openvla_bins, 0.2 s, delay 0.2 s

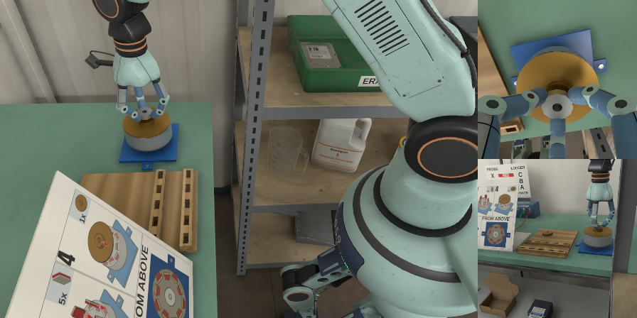R -211 -106 776, -3 70 72, 62 -55 56, 27, tips 0 -21 146, 19 11 146, -18 11 146. Base. Camera 584, 4 -69 -72

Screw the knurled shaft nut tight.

129 128 128 126 188 189 20 128 128 128 128 128 128 128 128 128 128 128 128
